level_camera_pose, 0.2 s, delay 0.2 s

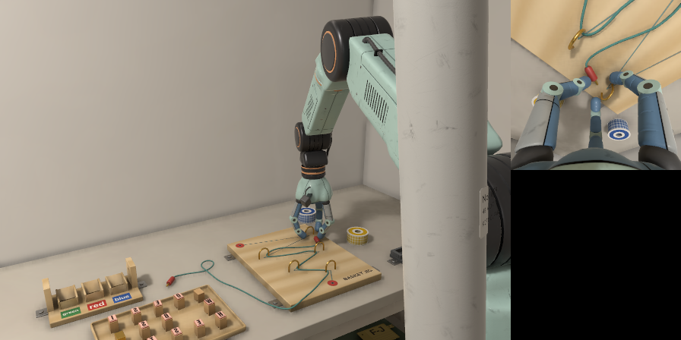R 145 510 1037, 5 100 -5, -65 7 76, 38, tips 0 -17 147, 27 16 147, -27 16 147. Base. Camera 548, -1 31 95, 100 2 0
R536627509505600495435507576038t500500500i500500500m500500500 B500500500

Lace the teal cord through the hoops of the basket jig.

R536628507504600495447507585038t500500501
